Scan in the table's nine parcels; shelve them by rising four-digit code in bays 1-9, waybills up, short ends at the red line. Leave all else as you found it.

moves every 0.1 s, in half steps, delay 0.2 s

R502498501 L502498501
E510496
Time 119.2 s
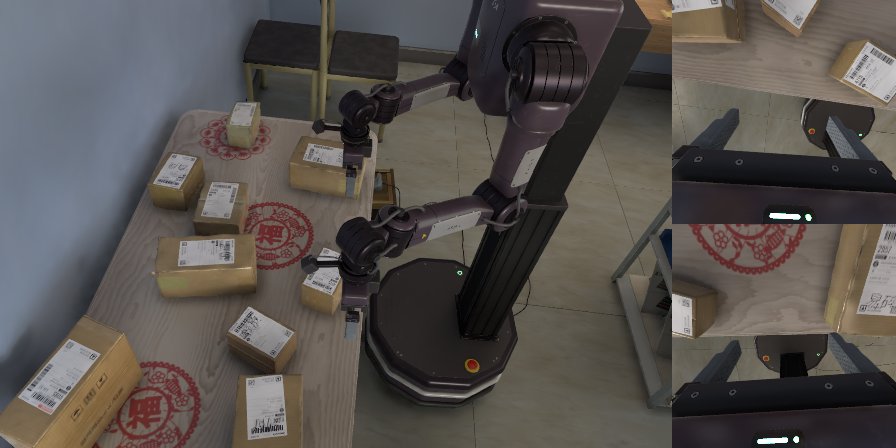C549 R526741499500600500504500600110e598698553 L525732395500600500504500600110e600698442

E534485
R503500502 E566471
L503498503 E597457
E618448
E623446
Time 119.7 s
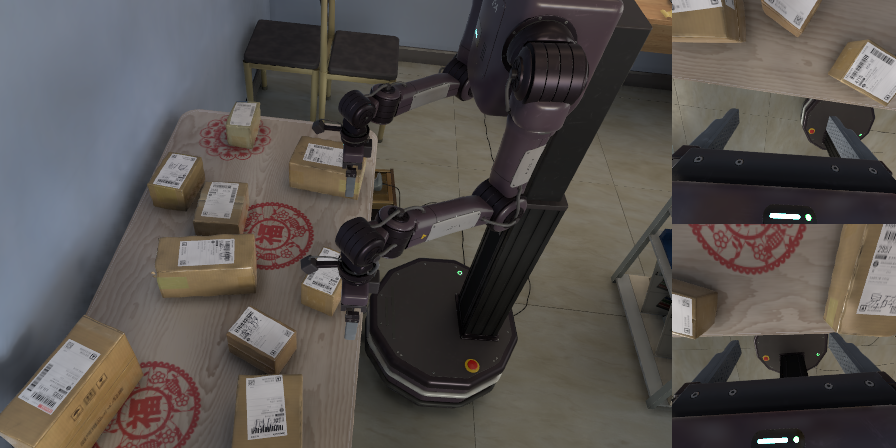C549 R526741499500600500504500600110e598698553 L525732395500600500504500600110e600698442

E611451
E583463
hold
hold
hold
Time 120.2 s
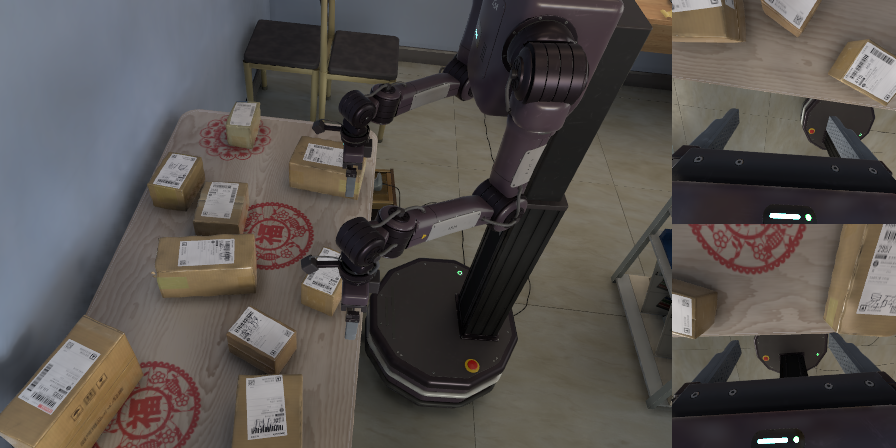C549 R526741499500600500504500600110e598698553 L525732395500600500504500600110e600698442

hold
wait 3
E498501
E483504
E457509
E425516
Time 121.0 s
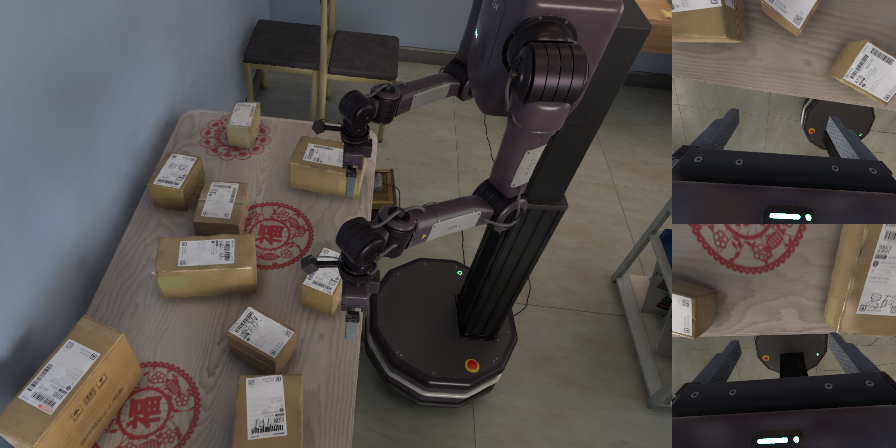C549 R526741499500600500504500600110e598698553 L525732395500600500504500600110e600698442

E396523
E371528
E354532
E344534
E344535
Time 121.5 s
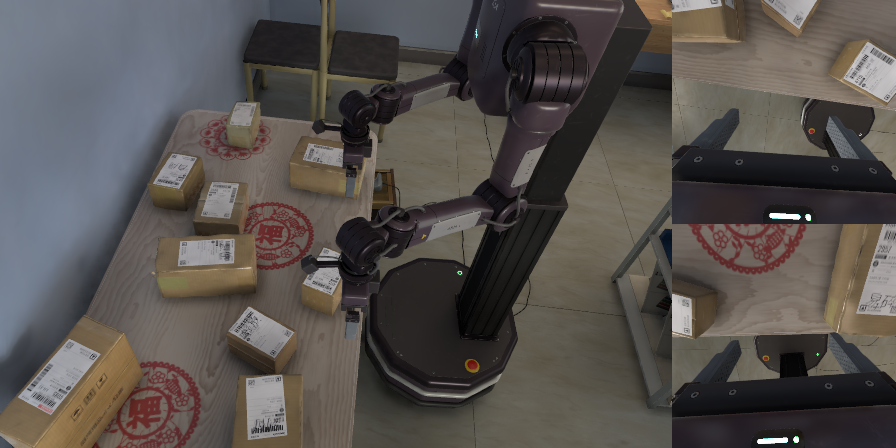C549 R526741499500600500504500600110e598698553 L525732395500600500504500600110e600698442

E353533
E371528
E396523
E427516
hold
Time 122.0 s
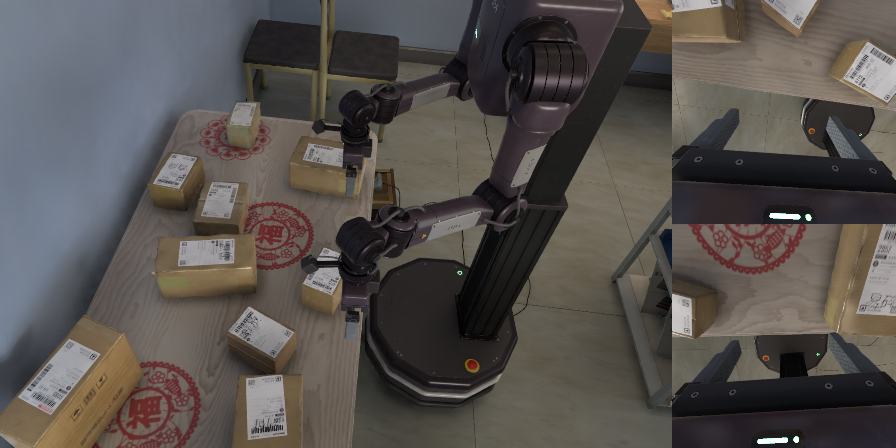C549 R526741499500600500504500600110e598698553 L525732395500600500504500600110e600698442

hold
hold
hold
hold
hold
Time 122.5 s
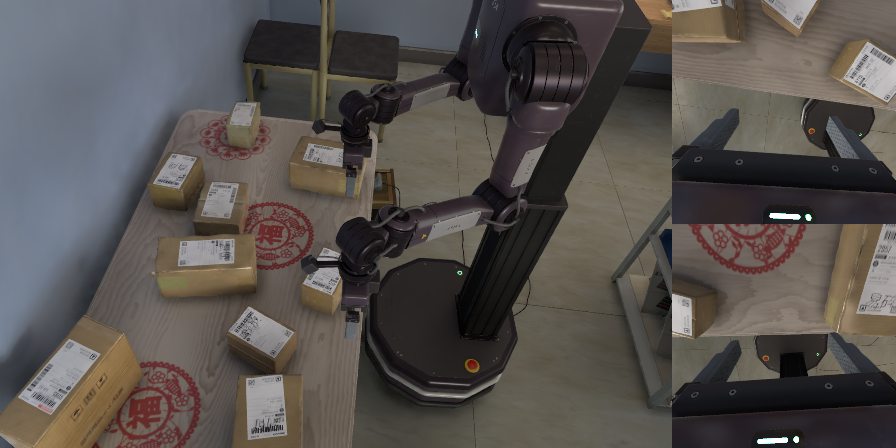C549 R526741499500600500504500600110e598698553 L525732395500600500504500600110e600698442

hold
R502496502 L502496502
R502486502e498486498 L502484502e498486498
R502470502e498468498 L502468502e498468498
R502456502e498458498 L502456502e498458498
R502452502e498458498 L502452502e498458498
R502454502e498458498 L502454502e498458498
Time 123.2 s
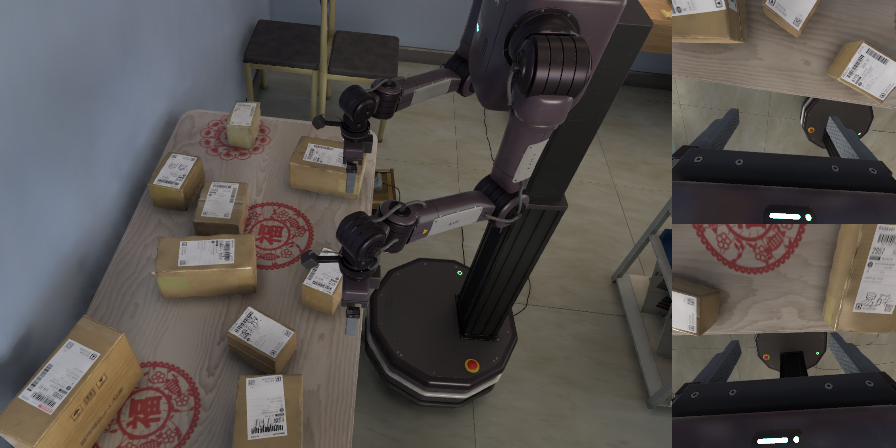C549 R526736499500600500504500600110e598695553 L525727395500600500504500600110e600695442

R502464502e498458498 L502464502e498458500
R502482502e500474498 L502480502e500474500
hold
hold
hold
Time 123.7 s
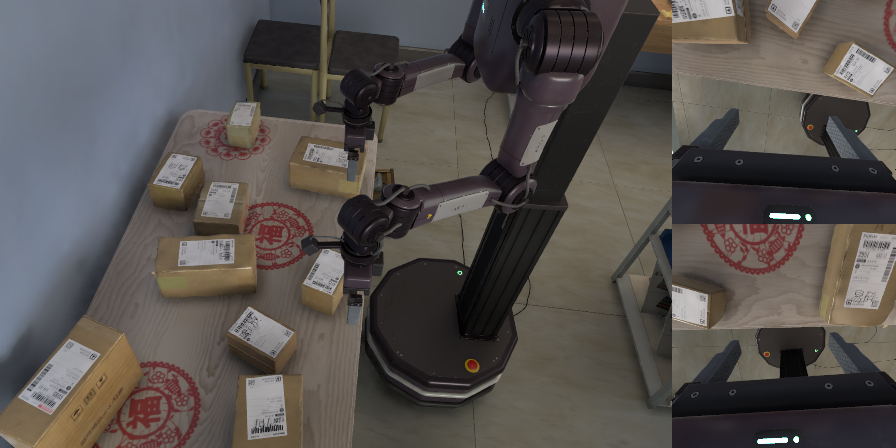C549 R527728500500600500504500600110e598684553 L525719395500600500504500600110e600684442

hold
R489502520500502506500 L456492502492512506500
R475508537502502512500 L410488501484522513500
R470510545502502514500 L392486502483526515500
R468510545503504516500 L392486502483526515500
R470510545503504516500 L392484500481526517500
